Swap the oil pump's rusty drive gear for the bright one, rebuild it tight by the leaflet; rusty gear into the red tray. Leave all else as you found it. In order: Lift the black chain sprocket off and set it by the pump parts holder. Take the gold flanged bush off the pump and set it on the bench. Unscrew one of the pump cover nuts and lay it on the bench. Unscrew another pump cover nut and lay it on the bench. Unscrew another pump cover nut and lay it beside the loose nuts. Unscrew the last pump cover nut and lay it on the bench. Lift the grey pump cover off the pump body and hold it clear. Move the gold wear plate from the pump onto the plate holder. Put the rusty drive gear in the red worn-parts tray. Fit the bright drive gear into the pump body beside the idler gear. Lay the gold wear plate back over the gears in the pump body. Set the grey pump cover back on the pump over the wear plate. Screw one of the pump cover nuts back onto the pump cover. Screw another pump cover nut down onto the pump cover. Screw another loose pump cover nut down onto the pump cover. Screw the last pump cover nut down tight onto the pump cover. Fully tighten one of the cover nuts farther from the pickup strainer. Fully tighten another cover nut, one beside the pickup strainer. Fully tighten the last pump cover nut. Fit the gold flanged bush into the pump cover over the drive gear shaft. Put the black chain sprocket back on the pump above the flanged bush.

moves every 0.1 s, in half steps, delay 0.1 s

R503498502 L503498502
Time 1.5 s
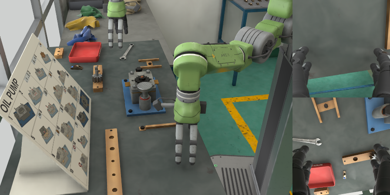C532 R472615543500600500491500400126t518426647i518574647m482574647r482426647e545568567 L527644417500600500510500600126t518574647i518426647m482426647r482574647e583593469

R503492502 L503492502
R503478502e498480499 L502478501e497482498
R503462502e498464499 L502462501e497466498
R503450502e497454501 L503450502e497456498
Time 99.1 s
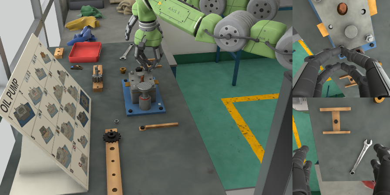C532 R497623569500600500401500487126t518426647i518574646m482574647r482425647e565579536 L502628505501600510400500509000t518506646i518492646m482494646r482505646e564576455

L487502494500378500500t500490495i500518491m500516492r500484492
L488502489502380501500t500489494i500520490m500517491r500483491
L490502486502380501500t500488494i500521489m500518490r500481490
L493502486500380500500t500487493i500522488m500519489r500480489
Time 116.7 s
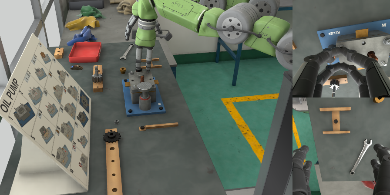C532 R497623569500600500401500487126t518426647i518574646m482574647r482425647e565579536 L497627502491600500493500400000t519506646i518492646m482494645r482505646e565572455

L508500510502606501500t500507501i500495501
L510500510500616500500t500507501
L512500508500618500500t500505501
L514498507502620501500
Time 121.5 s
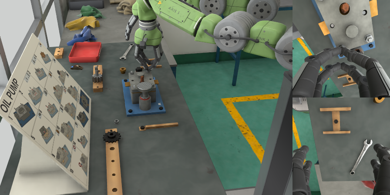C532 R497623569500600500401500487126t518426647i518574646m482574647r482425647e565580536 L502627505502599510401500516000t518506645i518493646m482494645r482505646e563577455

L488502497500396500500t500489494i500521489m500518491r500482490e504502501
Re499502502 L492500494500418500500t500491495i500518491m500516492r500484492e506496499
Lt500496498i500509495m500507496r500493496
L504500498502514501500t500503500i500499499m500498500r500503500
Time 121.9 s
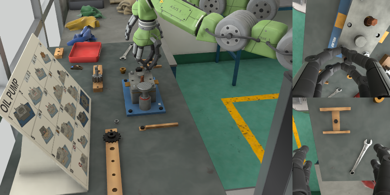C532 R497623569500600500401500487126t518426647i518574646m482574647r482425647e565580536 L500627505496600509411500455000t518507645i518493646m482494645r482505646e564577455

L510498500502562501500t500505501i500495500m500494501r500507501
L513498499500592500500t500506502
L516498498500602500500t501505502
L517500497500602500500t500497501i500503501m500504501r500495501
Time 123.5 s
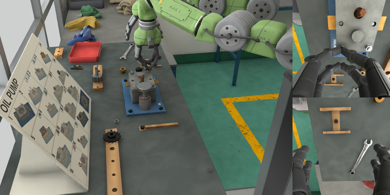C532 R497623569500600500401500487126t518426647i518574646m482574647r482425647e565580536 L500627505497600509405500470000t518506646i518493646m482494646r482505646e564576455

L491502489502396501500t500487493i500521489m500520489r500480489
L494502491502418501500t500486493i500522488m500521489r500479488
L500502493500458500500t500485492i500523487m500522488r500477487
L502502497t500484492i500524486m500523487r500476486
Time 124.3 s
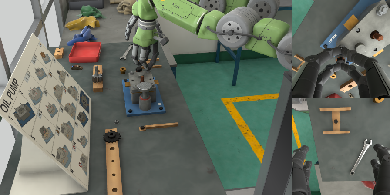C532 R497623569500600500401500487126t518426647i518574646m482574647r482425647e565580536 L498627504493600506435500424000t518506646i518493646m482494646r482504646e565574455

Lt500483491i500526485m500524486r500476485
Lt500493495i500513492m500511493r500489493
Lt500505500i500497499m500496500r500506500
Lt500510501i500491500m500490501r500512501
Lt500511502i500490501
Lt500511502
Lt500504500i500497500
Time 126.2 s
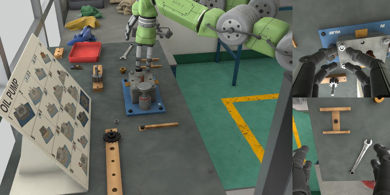C532 R497623569500600500401500487126t518426647i518574646m482574647r482425647e565579536 L497625502490600500497500400016t519516647i518484647m482484647r482516647e565573455

L504498498500504500500
L503498499500514500500
L503500502500532500500
L504502505500550500500
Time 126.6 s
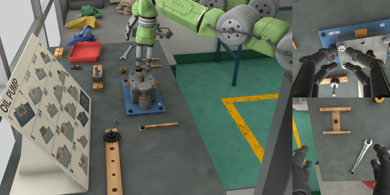C532 R497623569500600500401500487126t518426647i518574646m482574647r482425647e565579536 L498625502490600501493500400016t519516647i518484647m482484647r482516647e565573455

L506504506500560500500
L506506506502564501500
L505508503502554501500
L504510501500536500500
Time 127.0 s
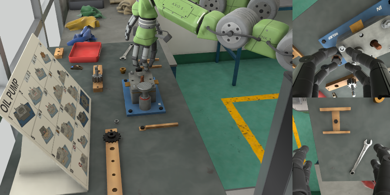C532 R497623569500600500401500487126t518426647i518574646m482574647r482425647e565579536 L498626504491600505449500414016t519516647i518484647m482484647r482516647e565576455

L504508501500520500500t500495500i500506500m500506500r500495500
L503504499
Lt500495500i500506500r500495500
Lt500500499i500501500m500506500r500495500
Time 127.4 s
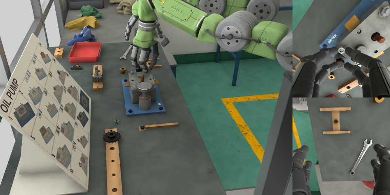C532 R497623569500600500401500487126t518426647i518574646m482574647r482425647e565579536 L498628504492600506438500421010t519513647i518487647m482488647r482513647e565577455

Li500501499m500506500r500495500
Lm500506500r500495500
Lt500499500i500504499m500502499r500499499
Lt500490496i500516493m500513492r500487493
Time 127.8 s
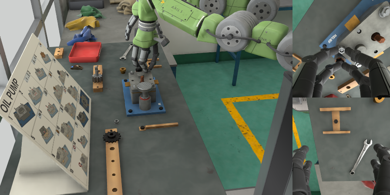C532 R497623569500600500401500487126t518426647i518574646m482574647r482425647e565579536 L498628504492600506438500421011t519514646i518487647m482494647r482508647e565577455

Lt500481491i500528485m500525484r500475485
Lt500475487i500535478m500532478r500468479
Lt500479489i500531482m500528481r500471481
L502502497500498500500i500528483m500529481
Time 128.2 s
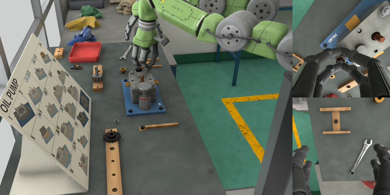C532 R497623569500600500401500487126t518426647i518574646m482574647r482425647e565579536 L498627504492599506438500421000t518507644i518494645m482496645r482506645e565577455

Li500529482r500470481
L502502497500498500500t500482490i500530481m500530480r500470480
L502502497500498500500
L502502497500496500500
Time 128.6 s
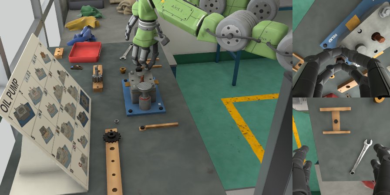C532 R497623569500600500401500487126t518426647i518574646m482574647r482425647e565579536 L498627504492600506439500420000t518507644i518494645m482496645r482506645e565577455

hold
L501502496500496500500
hold
L502502497499498502500
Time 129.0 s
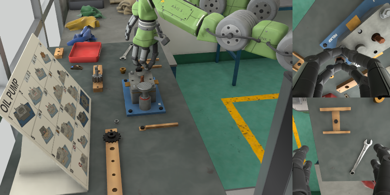C532 R497623569500600500401500487126t518426647i518574646m482574647r482425647e565579536 L498627504492600506441500419000t518508644i518494645m482496645r482506645e565576455

L502502497499498502500
L502500497
L501498496
hold
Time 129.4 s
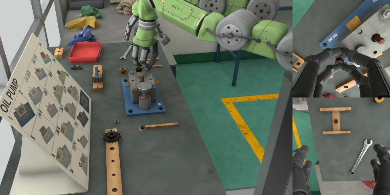C532 R497623569500600500401500487126t518426647i518574646m482574647r482425647e565579536 L498627504492600505442500418000t518508644i518494645m482496645r482506645e565576455

L503496495
hold
L502496497
L502496497
L502494497
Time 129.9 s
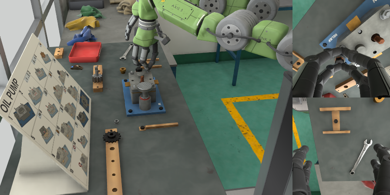C532 R497623569500600500401500487126t518426647i518574646m482574647r482425647e565579536 L498627504492600506442500418000t518508644i518494645m482496645r482506645e565576455

hold
hold
L502496497
hold
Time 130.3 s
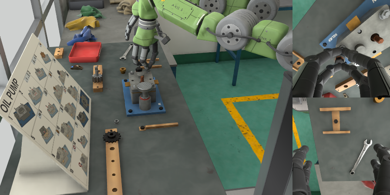C532 R497623569500600500401500487126t518426647i518574646m482574647r482425647e565579536 L498626504492600505442500418000t518508644i518494645m482496645r482506645e565576455

L502494497
L502494497
L502492497
L502488497
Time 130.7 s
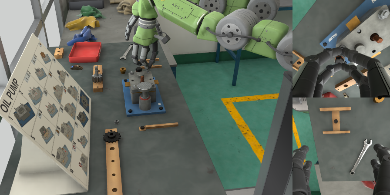C532 R497623569500600500401500487126t518426647i518574646m482574647r482425647e565579536 L498626504492600505442500418000t518508644i518494645m482496645r482506645e565576455

L502482497
L503478499
L503476499
L504480498
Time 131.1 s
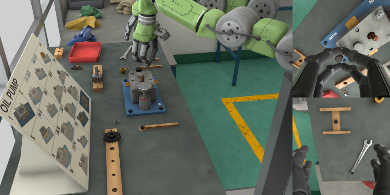C532 R497623569500600500401500487126t518426647i518574646m482574647r482425647e565579536 L498622504492600505442500418000t518508644i518494645m482496645r482506645e565574455

hold
hold
hold
hold
L495498489500496500500
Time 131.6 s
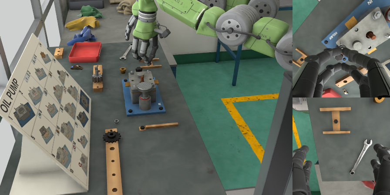C532 R497623569500600500401500487126t518426647i518574646m482574647r482425647e565579536 L498620504492600505442500418000t518508644i518494645m482496645r482506645e565573455

L489500478500490500500
L476500460500480500500
L466500443500472500500
L454500425502464501500
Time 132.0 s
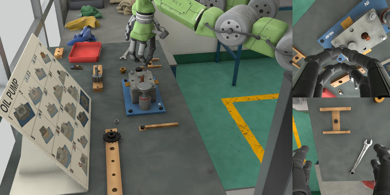C532 R497623569500600500401500487126t518426647i518574646m482574647r482425647e565579536 L495621499492600505449500414000t518508644i518494645m482496645r482506645e563573454

L448502416502458501500
L446502413500456500500
L445500414500458500500
L446500415499458502500
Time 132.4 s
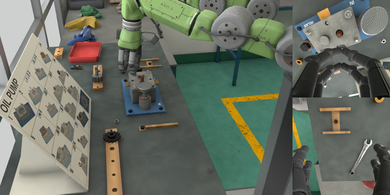C532 R497623569500600500401500487126t518426647i518574646m482574647r482425647e565579536 L484621483491600503476500403000t518508644i518494645m482496645r482506645e558572448

L450504418499460502500
L456520429499466502500
L466536443499472502500
L479558464499482502500
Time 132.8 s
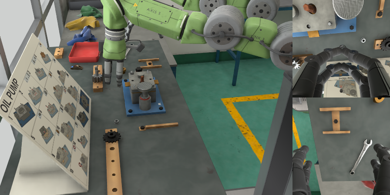C532 R497623569500600500401500487126t518426647i518574646m482574647r482425647e565579536 L472624465491600499507500400000t518508644i518494645m482496645r482506645e550570441

L491574482499492502500
L500578493
L504570498501500503500
L504550501
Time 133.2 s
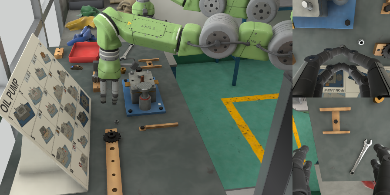C532 R497623569500600500401500487126t518426647i518574646m482574647r482425647e565579536 L469639461491600498513499401000t518508644i518494645m482496645r482506645e550577440

L504532501t500482490i500529481r500470481
L503514499t500488494i500520488m500520488r500479488
Lt500501499i500502497m500501497r500498497
Lt500510502i500488501m500486501r500512501
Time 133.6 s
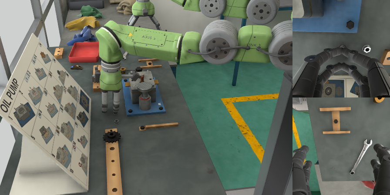C532 R497623569500600500401500487126t518426647i518574646m482574647r482425647e565579536 L469646461490599498513500401000t518508644i518494645m482496645r482506645e550579440

Lt500512503i500485502m500485502r500513502
Lt500512503
Lt500506501i500493501m500493501
Lt500501500i500498500
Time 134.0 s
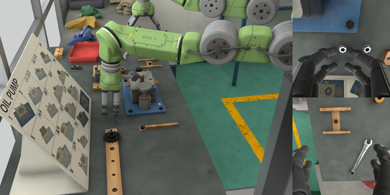C532 R497623569500600500401500487126t518426647i518574646m482574647r482425647e565579536 L469646461490599498513500401023t518520647i518481647m482482647r482518647e550579440

hold
hold
L502488497502500489500e473482501
Re497500501 L499478494505500479500t500496500i500502500m500502500r500497500e453468502
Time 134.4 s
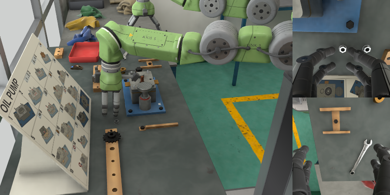C532 R497623569500600500401500487126t518426647i518574646m482574647r482425647e565579536 L469646461491600499513500401024t518520647i518480646m482480646r482519647e550579440

L498472496503504485500t500496499i500504499m500504499r500495499
L501470498500510493500t500489496i500515495m500515495r500484494
L503454502499520497500t500499500i500501500m500501500r500498500
L505436503500530500500t500493498i500508498m500508498r500491497
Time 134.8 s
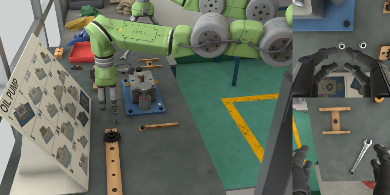C532 R497623569500600500401500487126t518426647i518574646m482574647r482425647e565579536 L469640461500600500508500400009t518513645i518488644m482488644r482510644e544574441

L509426508500536500500t500504502i500495503m500495503r500507503
L510426517500542500500
L514440533500544500500m500495502
L518458548500542500500
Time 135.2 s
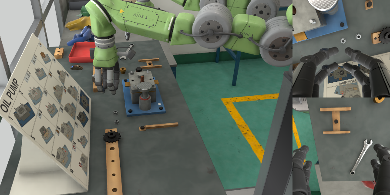C532 R497623569500600500401500487126t518426647i518574646m482574647r482425647e565579536 L470625464500600500480500402013t518515646i518486646m482486646r482514646e544568442

L526476566500542500500
L531488579501542498500
L535498584501542498500
L535498584500542500500
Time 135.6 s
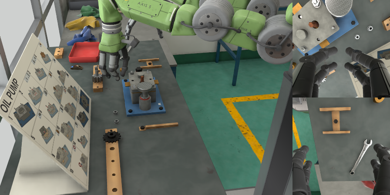C532 R497623569500600500401500487126t518426647i518574646m482574647r482425647e565579536 L475621479500600500451500413015t518516647i518485647m482484647r482515647e546566448

L536500582500540500500
L534502578500538500500
L527508567502532501500
L521514551502526501500
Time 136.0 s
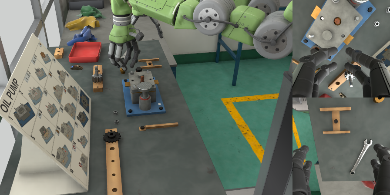C532 R497623569500600500401500487126t518426647i518574646m482574647r482425647e565579536 L482622498500600499426500433015t518516647i518485647m482484647r482515647e549566459

L516518530502516501500
L510518514500508500500
L505512503
hold
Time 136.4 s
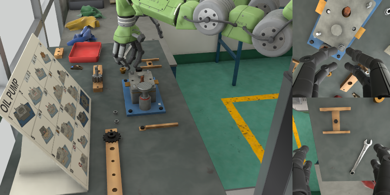C532 R497623569500600500401500487126t518426647i518574646m482574647r482425647e565579536 L484625503500600499421500439015t518516647i518484647m482484647r482515647e549567461

hold
hold
L504502498
L504506498
L503512499
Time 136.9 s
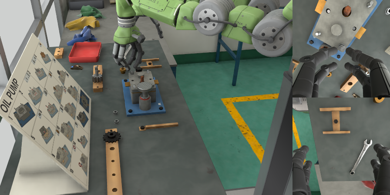C532 R497623569500600500401500487126t518426647i518574646m482574647r482425647e565579536 L484626503500600499421500439015t518516647i518484647m482484647r482515647e549568461

L501514498503500499500
L502514497
L502512497
hold
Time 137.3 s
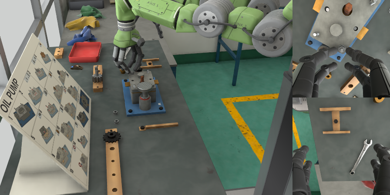C532 R497623569500600500401500487126t518426647i518574646m482574647r482425647e565579536 L484629503500600501421501439015t518516647i518484647m482484647r482515647e549569461

hold
Lt500497500i500503500m500503500r500497500
Lt500495500i500505500m500505500r500495500
Lt500495500i500505500m500505500r500495500
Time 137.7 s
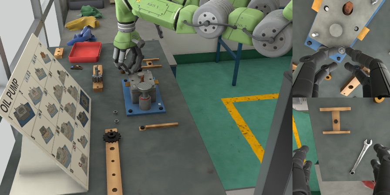C532 R497623569500600500401500487126t518426647i518574646m482574647r482425647e565579536 L484630503500600501421501439013t518515647i518485647m482485647r482514647e549570461

Lt500501500i500505500m500505500r500494500
Lt500501500i500501500m500505500r500494500
L504500498m500505500r500494500
Lm500505500
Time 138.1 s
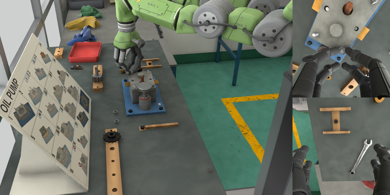C532 R497623569500600500401500487126t518426647i518574646m482574647r482425647e565579536 L484630503500600501421501439011t518515647i518488647m482491647r482508647e549569461

Lt500493497i500511496m500508496r500492496
Lt500482492i500526487m500522487r500477486
Lt500473485i500538475m500534475r500465474
Lt500472484i500540473m500536474r500464473
Lt500480488i500533477m500534476r500466475
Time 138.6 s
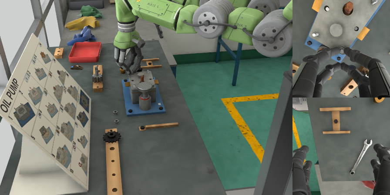C532 R497623569500600500401500487126t518426647i518574646m482574647r482425647e565579536 L484629503500600501421501439000t518507644i518494645m482494645r482504646e549569461

Lt500479487i500534476m500535475r500465474
hold
hold
L500504493500474500500
L497506491500448500500
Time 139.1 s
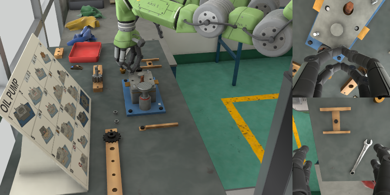C532 R497623569500600500401500487126t518426647i518574646m482574647r482425647e565579536 L484629503500600501422501437000t518507644i518494645m482495645r482504645e549569461

Re497498501 L496506488500436500500e495498497
L497506486500434500500e498498496
L500506486500434500500e499504494
Re497498501 L500506486500436500500e498510496
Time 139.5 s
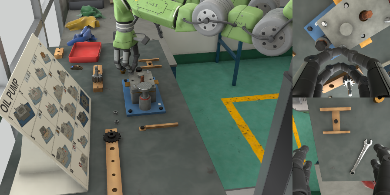C532 R497623569500600500401500487126t518426647i518574646m482574647r482425647e565579536 L482629501500600501464501407000t518507644i518494645m482495645r482504645e548568460

L503506485500436500500e499508494
L505506486500434500500e501504496
L506506485498434499500e502508494
L507506486498434499500e503508492
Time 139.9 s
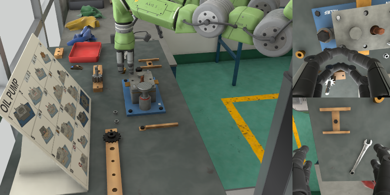C532 R497623569500600500401500487126t518426647i518574646m482574647r482425647e565578536 L482629499500600501510501401000t518507644i518494645m482495645r482504645e548569459

L509506487498434499500e503506495
Re497506501 L511506488500434500500
L512506489500436500500e506510494
L512506489500436500500e505510496
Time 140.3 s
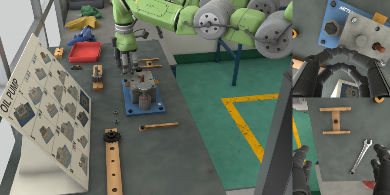C532 R497623569500600500401500487126t518426647i518574646m482574647r482425647e565579536 L482629497500600501555501416000t518507644i518494645m482495645r482504645e550570457

L514506490498434499500e505506496
L516506491498434499500
L516506494498436499500e507504497
L516506494501440498500e507510497
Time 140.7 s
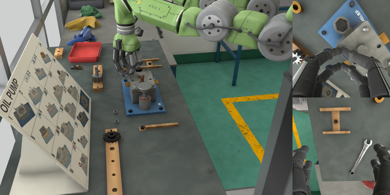C532 R497623569500600500401500487126t518426647i518574646m482574647r482425647e565579536 L484629495499600500587501451000t518507644i518494645m482495645r482504645e551570456

L514504497501460498500t500484492i500526484m500526484r500474483e503508499
L510500500t500497498i500508495m500507495r500494495
L507498500498500499500t500506502i500494501m500493501r500508501
L506496502498514499500t500508502i500492501m500491501r500510501
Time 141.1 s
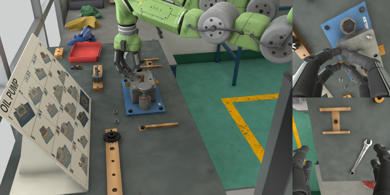C532 R497623569500600500401500487126t518426647i518574646m482574647r482425647e565579536 L485629495500600501594500467000t518507644i518493645m482494645r482506645e552571456

L499496504500552500500t500509503i500491502m500492502
L493496507500594500500i500494501
L489498509500614500500t500501501i500498501
L491498513502618501500t500499500
